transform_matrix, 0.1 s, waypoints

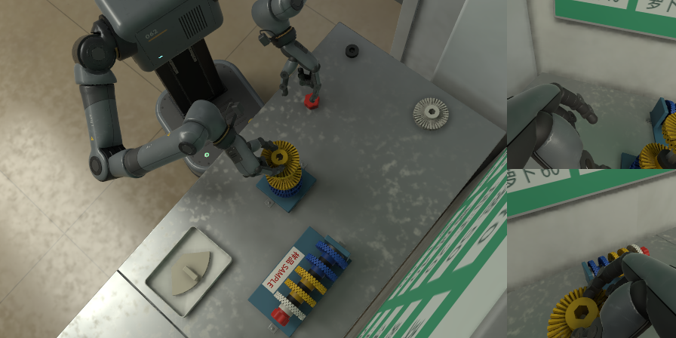R 578 10 258, 21 67 -71, 91 -39 -9, 23, tips 18 17 124, 26 69 125, 6 45 63, -14 43 56. L 467 164 264, 42 -52 -74, -71 -70 9, 37, tips 17 -10 124, 27 -83 125, 6 -44 74, -13 -40 67. Base. Camera 978 -137 1534, -31 7 -95, 55 82 -12
right matrix: 0.343 0.915 0.215 0.578 0.630 -0.393 0.670 0.010 0.697 -0.094 -0.711 0.258; gripper: 0.023; thumb: 0.018 0.017 0.124; index: 0.026 0.069 0.125; middle: 0.006 0.045 0.063; ring: -0.014 0.043 0.056
left matrix: 0.568 -0.706 0.424 0.467 -0.489 -0.703 -0.516 0.164 0.662 0.086 -0.745 0.264; gripper: 0.037; thumb: 0.017 -0.010 0.124; index: 0.027 -0.083 0.125; middle: 0.006 -0.044 0.074; ring: -0.013 -0.040 0.067
base: 0.000 0.000 0.000

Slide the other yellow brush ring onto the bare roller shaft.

right matrix: 0.329 0.920 0.212 0.578 0.628 -0.381 0.678 0.010 0.705 -0.090 -0.704 0.255; gripper: 0.007; thumb: 0.020 0.025 0.123; index: 0.024 0.062 0.123
left matrix: 0.575 -0.696 0.431 0.467 -0.481 -0.713 -0.510 0.163 0.662 0.086 -0.744 0.263; thumb: 0.017 -0.009 0.124; middle: 0.006 -0.044 0.075
base: 0.000 0.000 0.001
